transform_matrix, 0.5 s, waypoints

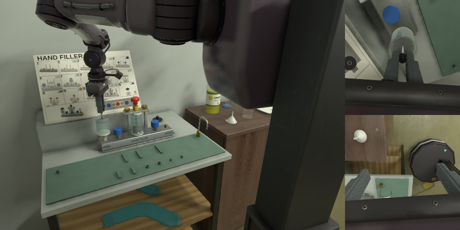R 420 -331 363, -1 0 -100, -96 -26 1, 110. L 533 390 183, 0 0 -100, -93 36 0, 11. Camera -404 382 531, 88 -28 -39, -31 -95 1
right matrix: 0.262 -0.965 -0.007 0.420 -0.965 -0.263 0.003 -0.331 -0.005 0.006 -1.000 0.363; gripper: 0.110
left matrix: -0.357 -0.934 0.001 0.533 -0.934 0.357 0.003 0.390 -0.003 0.001 -1.000 0.183; gripper: 0.011

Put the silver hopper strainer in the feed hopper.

right matrix: 0.263 -0.965 -0.007 0.420 -0.965 -0.263 0.004 -0.331 -0.006 0.006 -1.000 0.363
left matrix: -0.357 -0.934 0.003 0.533 -0.934 0.357 0.003 0.390 -0.004 -0.001 -1.000 0.135; gripper: 0.007
